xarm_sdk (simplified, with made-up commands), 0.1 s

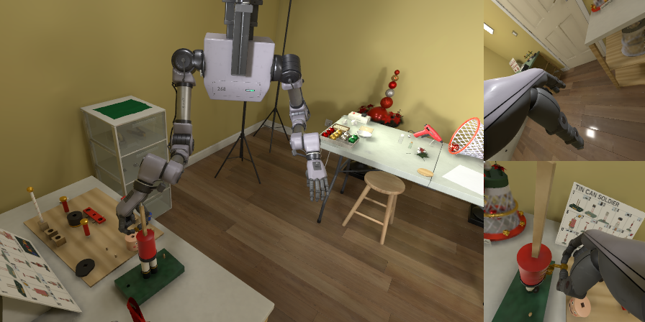R 598 -331 187, 20 16 -97, 55 -83 -3, 2, tips 16 32 108, 22 56 110, 5 44 67, -12 41 60, -27 39 54. L 306 344 152, 10 12 -99, -99 6 -9, 96, tips 15 12 123, 26 -105 124, 5 -106 125, -16 -106 122, -40 -102 103. Base. Camera 1308 -74 898, -85 9 -51, 5 100 7
right.set_servo_cartesian([598.2, -330.8, 186.9, -178.2, -14.7, 32.9])
right.set_gripper_position(22)
right.move_thumb(15.5, 32.4, 108.2)
right.move_index(21.7, 55.9, 109.9)
right.move_middle(5.0, 43.8, 66.7)
right.move_ring(-11.5, 41.0, 59.9)
right.move_little(-27.4, 39.0, 53.6)
left.set_servo_cartesian([306.2, 344.2, 152.3, -174.7, 7.0, -92.5])
left.set_gripper_position(850)
left.move_thumb(15.0, 12.0, 123.1)
left.move_index(25.9, -105.4, 124.4)
left.move_middle(5.0, -106.2, 125.3)
left.move_ring(-16.1, -106.3, 121.7)
left.move_little(-39.7, -102.0, 103.2)
base.move(0.0, 0.0, 0.0)

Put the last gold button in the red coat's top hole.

right.set_servo_cartesian([600.4, -329.3, 188.4, -178.1, -15.0, 32.2])
right.set_gripper_position(0)
right.move_thumb(16.5, 35.6, 106.9)
right.move_index(21.7, 52.9, 108.4)
right.move_ring(-11.6, 41.0, 60.0)
right.move_little(-27.7, 39.3, 53.3)
base.move(0.1, 0.1, 0.0)
